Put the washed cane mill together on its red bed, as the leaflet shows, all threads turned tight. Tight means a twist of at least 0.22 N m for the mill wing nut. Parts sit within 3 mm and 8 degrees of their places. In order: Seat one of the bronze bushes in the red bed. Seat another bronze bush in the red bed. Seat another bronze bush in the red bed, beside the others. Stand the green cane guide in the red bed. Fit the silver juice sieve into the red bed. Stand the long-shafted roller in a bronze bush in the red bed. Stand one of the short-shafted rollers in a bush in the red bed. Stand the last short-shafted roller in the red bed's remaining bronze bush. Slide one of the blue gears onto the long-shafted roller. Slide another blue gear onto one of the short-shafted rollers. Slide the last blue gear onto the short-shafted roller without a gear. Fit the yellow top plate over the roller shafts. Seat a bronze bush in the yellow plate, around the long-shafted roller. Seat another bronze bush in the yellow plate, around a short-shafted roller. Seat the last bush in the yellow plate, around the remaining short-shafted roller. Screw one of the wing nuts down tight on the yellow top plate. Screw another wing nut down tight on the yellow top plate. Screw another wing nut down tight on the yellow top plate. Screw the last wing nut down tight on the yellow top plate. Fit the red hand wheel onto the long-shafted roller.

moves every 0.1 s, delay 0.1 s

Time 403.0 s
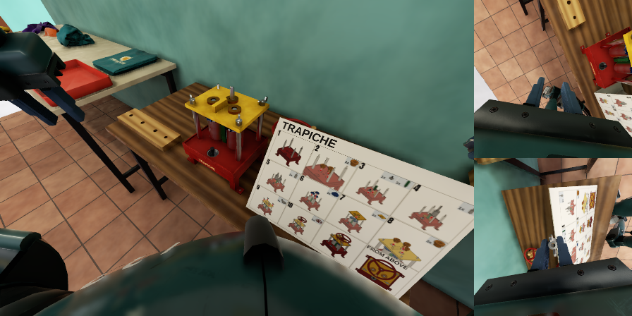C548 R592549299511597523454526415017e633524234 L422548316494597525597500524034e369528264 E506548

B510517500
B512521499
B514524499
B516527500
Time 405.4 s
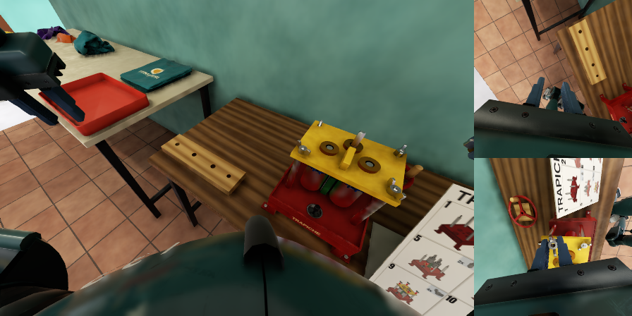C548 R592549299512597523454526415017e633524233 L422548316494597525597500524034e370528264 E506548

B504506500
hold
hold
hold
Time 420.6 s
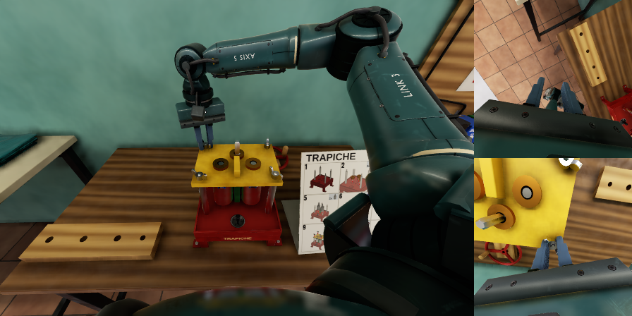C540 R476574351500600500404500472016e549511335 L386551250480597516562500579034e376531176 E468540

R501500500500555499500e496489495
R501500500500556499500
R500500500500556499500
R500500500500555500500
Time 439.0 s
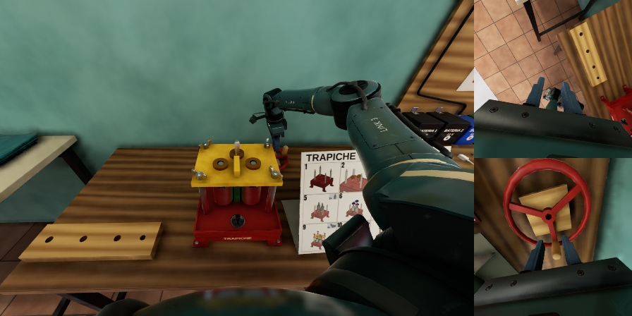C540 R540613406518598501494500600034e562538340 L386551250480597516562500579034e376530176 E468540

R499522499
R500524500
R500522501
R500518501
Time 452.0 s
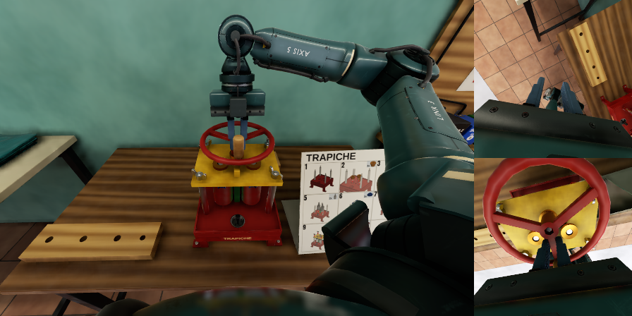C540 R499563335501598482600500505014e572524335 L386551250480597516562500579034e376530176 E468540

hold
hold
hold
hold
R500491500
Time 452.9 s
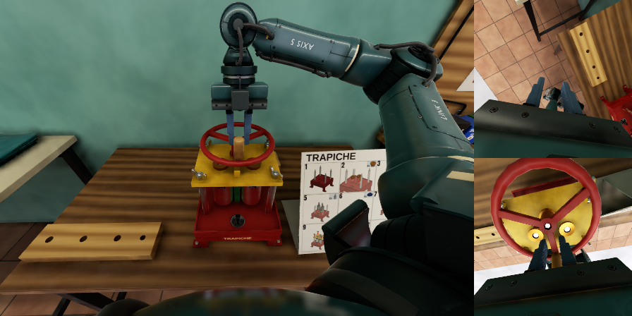C540 R500558335500599484600501505024e572523334 L386551250480597516562500579034e376531176 E468540

R527493504510497501500
R537494505514495502500e537504482
R543493505516493502500e542508477
R544492505516494502500e541513475
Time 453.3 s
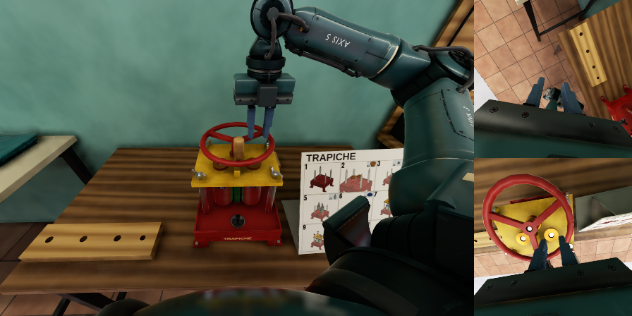C540 R513555337498600502599502512024e583524329 L386551250480597516562500579034e376531176 E468540

R539493505515495501540e535515476
R529495504512496500540
R521496503508497500540
R514497503505498500540
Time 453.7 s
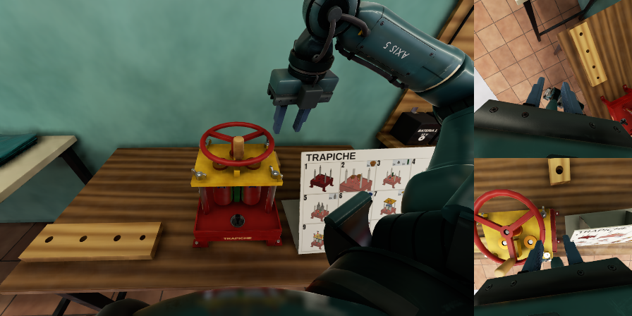C540 R528552339495597522598501519043e598529319 L386551250480597516562500579034e376530176 E468540

R509499501503499500540
R504499500501500499540
R501499500500500499540
R499500501500500500535
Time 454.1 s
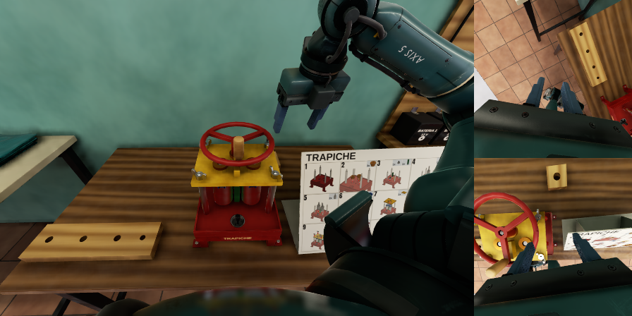C540 R531551340495597525598500520079e601531316 L386551250480597516562500579034e376530176 E468540

hold
hold
hold
hold
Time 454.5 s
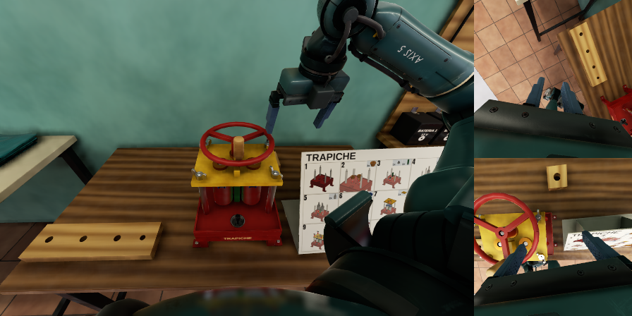C540 R531551340495597525598500520110e601531317 L386551250480597516562500579034e376530176 E468540

hold
hold
hold
hold
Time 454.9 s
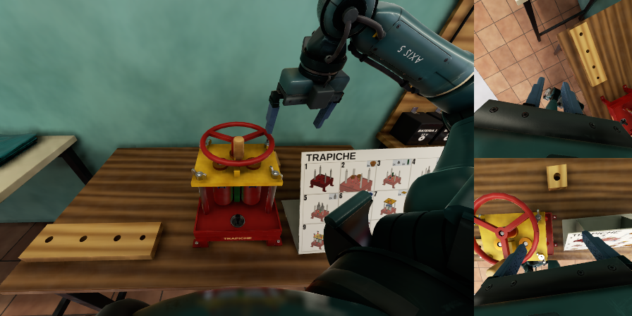C540 R531551340495597525598500520110e601531317 L386551250480597516562500579034e376530176 E468540

hold
hold
hold
hold
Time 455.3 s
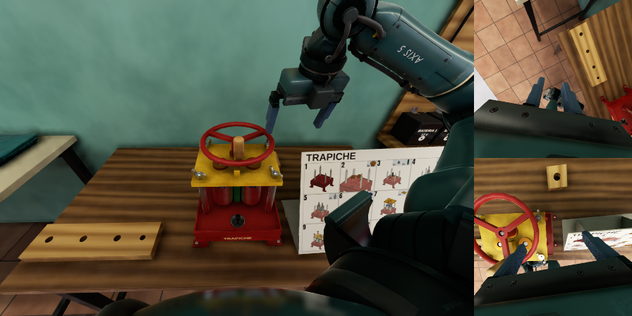C540 R531551340495597525598500520110e601531317 L386551250480597516562500579034e376530176 E468540

done
